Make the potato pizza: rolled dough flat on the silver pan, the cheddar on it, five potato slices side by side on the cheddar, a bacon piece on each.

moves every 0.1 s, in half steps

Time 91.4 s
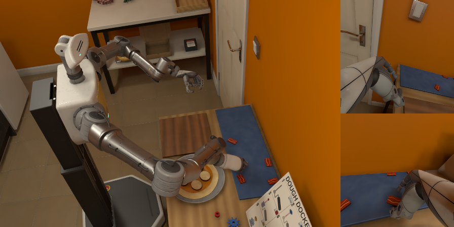C543 R547816492522586545592498460029t513519634i516582636m507547580r489544571e474726416 L507792601532565431409500458017t516473623i518426624m507453580r489457571e398758680

Rt501507500i500489499
Rt501507500i500489500
Rt502509500i500495500
Rt502509500i500496500
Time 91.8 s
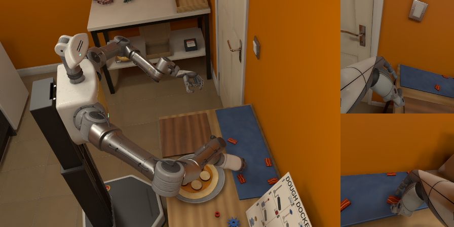C543 R547816492522586545591498460014t515529634i517570636m507547580r489544571e474726416 L507792601532565431409500458017t516473623i518426624m507453580r489457571e398758680

Rt500501499i500496499
Rt500499499i501494499m500500498r500500499
Rt500501500i500498500m499500500r500500501
Rm500500501
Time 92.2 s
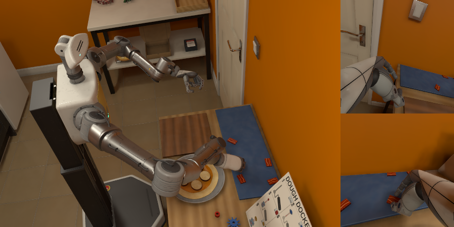C543 R547816492522586545591498460008t515531634i517565635m507547579r489544571e474726416 L507792601532565431409500458017t516473623i518426624m507453580r489457571e398758680

Rt500503501r500500501
R500498502t500501500i500498500m501500500r500500499
R503502512m500500498r500500498
R505506518498500498500t500502500i500499500m499500500r500500499
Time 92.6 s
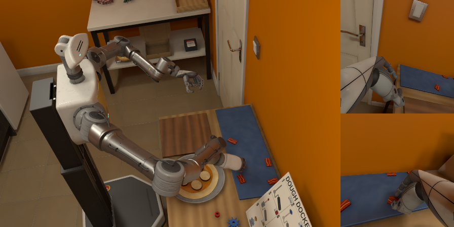C543 R548817492522586545591498460005t516534634i517565635m507547580r489544571e475727417 L507792601532565431409500458017t516473623i518426624m507453580r489457571e398758680

R505510516t500501500i500502500r500500501
R503510508m500500501r500500501
hold
R498502500500504500500
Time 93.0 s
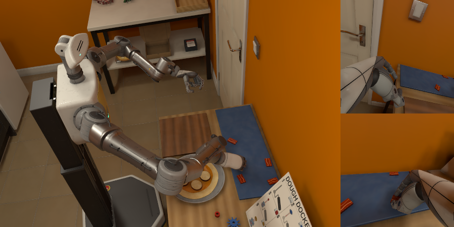C543 R549818495523587545591497460005t516535634i517566635m507547580r489544571e476729419 L507792601532565431409500458017t516473623i518426624m507453580r489457571e398758680

R496500502500512500500
R493500509500522500500
R489500513500534500500i499500500
R487500515500544500500
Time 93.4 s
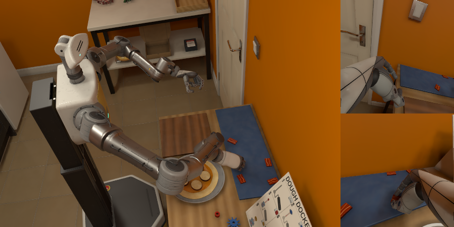C543 R548819496529587541585497447005t516535634i517566635m507547580r489544571e478732422 L507792601532565431409500458017t516473623i518426624m507453580r489457571e398758680

R487500519500550500500
R487500521500554500500
R485500521500554500500t500500501
R485500519498554500500
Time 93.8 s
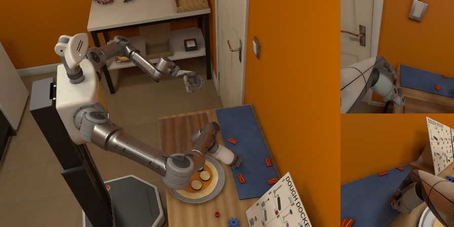C543 R546819499541586529560498420005t516535634i517566635m507547580r489544571e483739431 L507792601532565431409500458017t516473623i518426624m507453580r489457571e398758680

R487500519498554498500
R487500519500552500500e530526578
R485500519500552500500t500499500i500499500e532508584
R481500517500548500500e530496582
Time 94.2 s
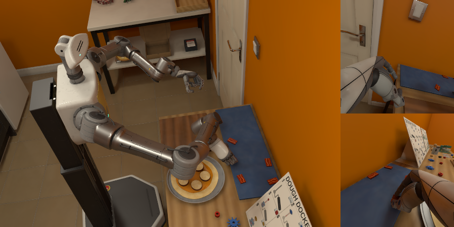C543 R544819502549586512528498404004t516536635i517567635m507547580r489544571e489743445 L507792601532565431409500458017t516473623i518426624m507453580r489457571e398758680

R471500514498538500500t500498500e523490565
R465500509498524500500e515490545
R472500504500512500500e508496524
Rt500497499i500501500e505494512
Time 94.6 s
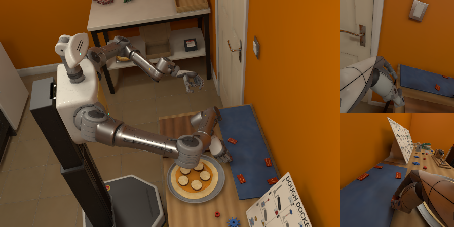C543 R538818504551586502509497400005t516535635i517566635m507547580r489544571e492741454 L507792601532564431409500458017t516473623i518426624m507453580r489457571e397758680

Rt499494499i499505500
R500498498t499491499i499509500
Rt499493500i499510500e502494506
Rt499495501i499506500
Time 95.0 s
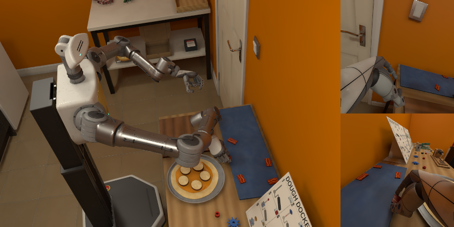C543 R538819504551586502509497400017t515527633i516574635m507547580r489544571e492740455 L507792601532564431409500458017t516473623i518426624m507453580r489457571e398758680

Rt500498501i500501500
R498498498t500501500i500498500
R498498498500500504500
R496498498499500512500i500499500e505486508
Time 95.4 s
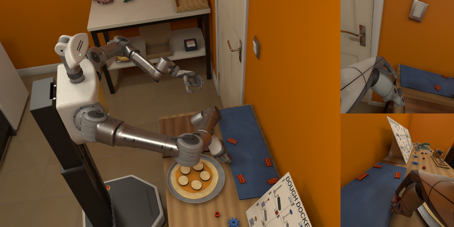C543 R538818504549587502509498400017t515527634i516574635m507547580r489544571e492739455 L507792601532564431409500458017t516473623i518426624m507453580r489457571e397758680

R494496498499500520500e509470515
R494496498500500528500
R494496498500502534500
R494498498500502534500
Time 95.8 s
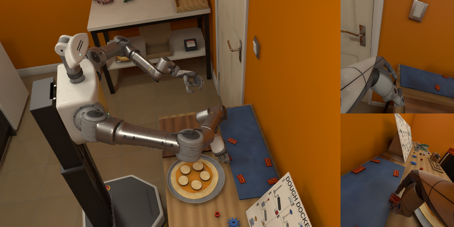C543 R536818504530595502508499400017t515527634i516574635m507547580r489544571e494735456 L507792601532564431409500458017t516473623i518426624m507453580r489457571e397758680

R494502498500500528500
R494510498499500520500
R496514498499500512500
R498510498
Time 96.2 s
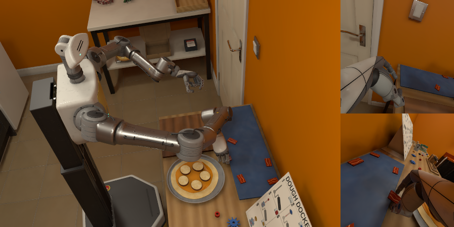C543 R535821504518598501508499400017t515527634i516574635m507547580r489544571e494735458 L507792601532564431409500458017t516473623i518426624m507453580r489457571e397758680

hold
hold
Ri500498500
Rt500503500i500495500
Ri500496500
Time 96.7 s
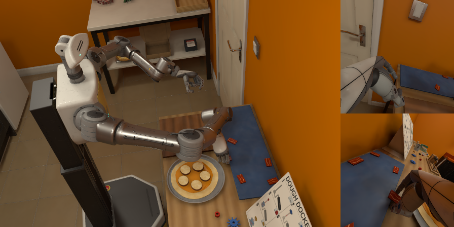C543 R535821504518598501509500400016t515528634i516572636m507547580r489544571e494736458 L507792601532564431409500458017t516473623i518426624m507453580r489457571e397758680

Rt501503501
Rt499500500i500498499
Rm500500499r500500499
Rt500501500i500497500
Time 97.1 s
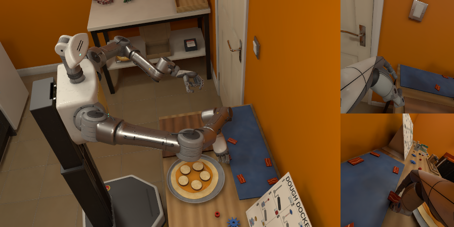C543 R535821504518598501508500400013t515529634i517570635m507547580r489544571e494736458 L507792601532564431409500458017t516473623i518426624m507453580r489457571e397758680

Rm500500498r500500498
hold
Rt500502500i500497500
hold
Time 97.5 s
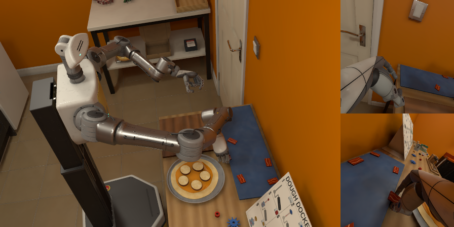C543 R535821504518598501508500400012t515529635i516569636m507547578r489544569e494736458 L507792601532564431409500458017t516473623i518426624m507453580r489457571e397758680

R498494498t500503499
R498476498i500497499
R494456496m500500501
R483448493r500500501
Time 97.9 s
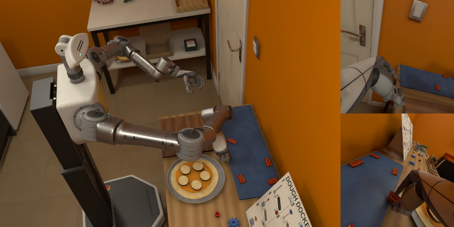C543 R535817503518598501509500400012t515530634i516568636m507547578r489544569e494733457 L507792601532564431409500458017t516473623i518426624m507453580r489457571e397758680

R467454484
R442472470500500502500e493470464
R423486457e489470455
R410494452500500504500e487476455
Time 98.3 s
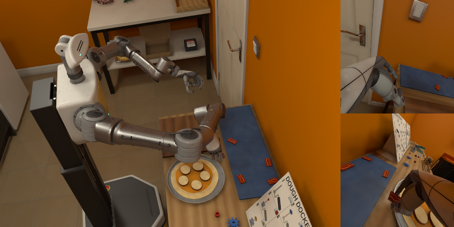C543 R525810498518598502509500400011t515530634i516568636m507547579r489544570e492727449 L507792601532564430409500458017t516473623i518426624m507453580r489457571e397758680

R408496450e487472457
R406498450e485478463
R408494452498502504500e485482461
R406498452e485490461
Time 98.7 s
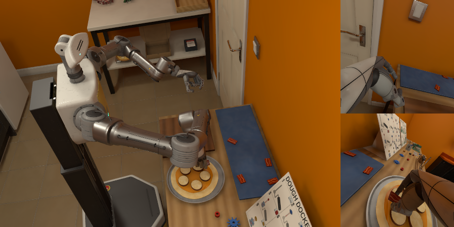C543 R508809490517598502509500400011t515530634i516568636m507547579r489544570e489721440 L507792601532564431409500458017t516473623i518426624m507453580r489457571e397758680

R408500452e483500459
R408496452500500504500
R413500454e484494469
R427506461498500504500e493490486
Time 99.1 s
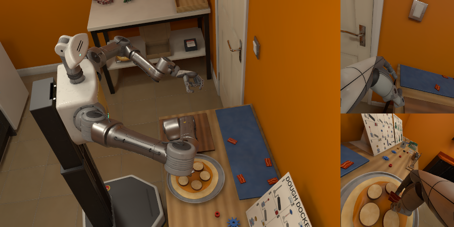C543 R488809479516599502509501400011t515530634i516568636m507547579r489544570e485721432 L507792601532564431409500458017t516473623i518426624m507453580r489457571e398758680

R446516472e500498498
R469530484
R487534493
R496522498
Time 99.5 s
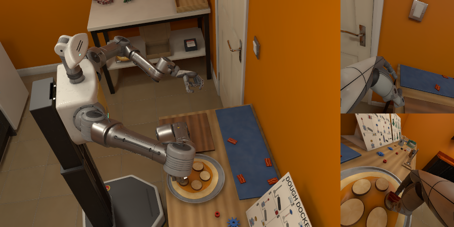C543 R481814476514599501509500400011t515530634i516568636m507547579r489544570e485723432 L507792601532564431409500458017t516473623i518426624m507453580r489457571e398758680

hold
hold
hold
Rt500502500i500499500
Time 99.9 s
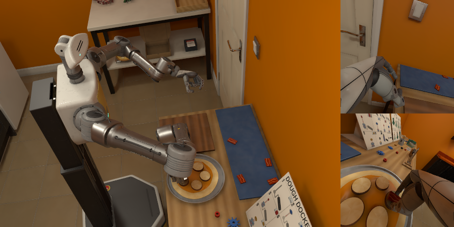C543 R481815476514599501509500400011t515530634i516568636m507547579r489544570e485723432 L507792601532564431409500458017t516473623i518426624m507453580r489457571e398758680

Rt500499500i500502500m500500501
Rt500498500i500505500r500500501
Rt500497500i500505500m500500501
Ri500504500
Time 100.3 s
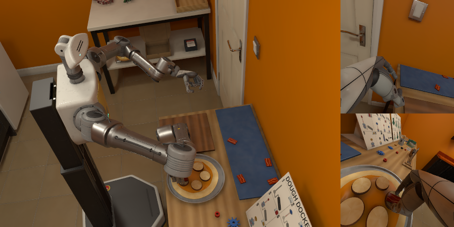C543 R481815476514599501509500400016t515527634i516573636m507547580r489544571e485723432 L507792601532565431409500458017t516473623i518426624m507453580r489457571e398758680

hold
hold
hold
R500484498
R500462498t500501500i499499500
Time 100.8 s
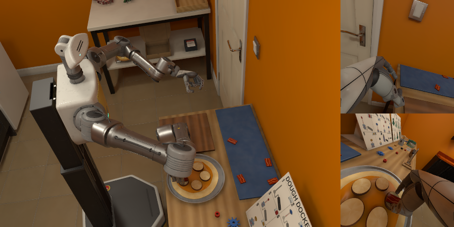C543 R481813476514599501509500400017t515527634i517574636m507547580r489544571e485723432 L507792601532565431409500458017t516473623i518426624m507453580r489457571e398758680

R516454499504486498500t501505500i500495500
R542464497506468496500t501506500i500494500
R564480494510452493500t501505500i501493500
R576492491511442491500t501504500
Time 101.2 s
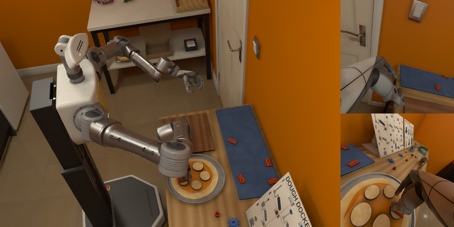C543 R491807475516598510533504406008t516533634i517567636m507547580r489544571e481714426 L507792601532564431409500458017t516473623i518426624m507453580r489457571e398758680

R584496490513436489500t500501500i500497499
R586498490513434487500t500501500i500498499m500500499r500500499
R586496492513434487500t500501500i499500500m499500500r500500501e444462442
R586498492513434489500
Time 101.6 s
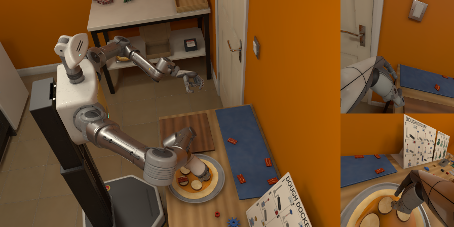C543 R508807475514596525572507431006t516534634i517565635m507547580r489543571e470706414 L507792601532564431409500458017t516473623i518426624m507453580r489457571e398758680

R586498492515434489500t500501500i500501500m500500501r500500501
R586498490515436489500
R586496490515436489500
R588498490515434489500e500484504
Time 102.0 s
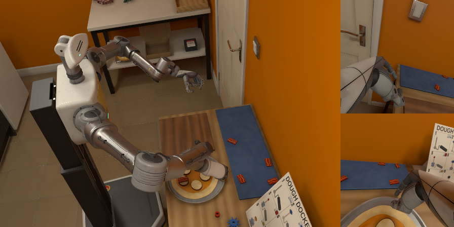C543 R526808474505592539595507471005t516535634i517566635m507547580r489544572e462703407 L507792601532565431409500458017t516473623i518426624m507453580r489457571e398758680

R586502492515436489500e537472542
R586506494515440487500
R582514494513446487500
R572526493509454489500
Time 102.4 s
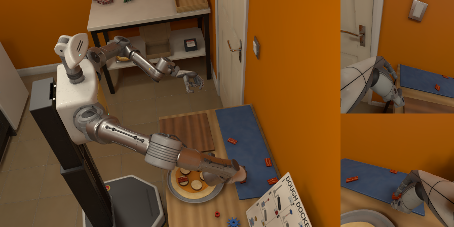C543 R543810473494588547599500512005t516535634i517566635m507547580r489544572e474696421 L507792601532565431409500458017t516473623i518426624m507453580r489457571e398758680

R550534495506464494500
R534532496506476496500
R518520497504486498500
R506508500
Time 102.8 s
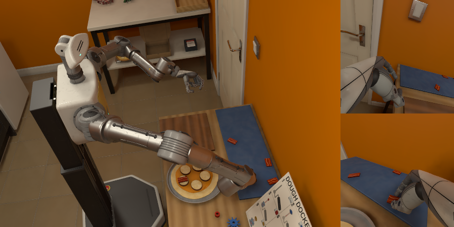C543 R549816472488587549596498528005t516535634i517566635m507547580r489544572e483704430 L507792601532565431409500458017t516473623i518426624m507453580r489457571e397758680

hold
hold
R498500502
R495504510
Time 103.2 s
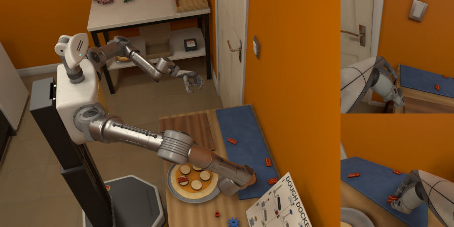C543 R549816472488587549596497528005t516535634i517566635m507547580r489544572e483705431 L507792601532565431409500458017t516473623i518426624m507453580r489457571e397758680

R493506519
R493510519
R495510512
R496508504
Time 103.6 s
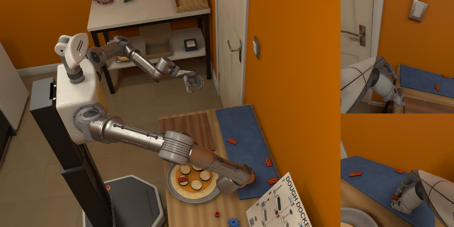C543 R548819476488587549596497528005t516535634i517566635m507547580r489544572e483706431 L507792601532565431409500458017t516473623i518426624m507453580r489457571e397758680

hold
R496500502500510500500
R496500506500524500500
R495502512500534498500i499500501
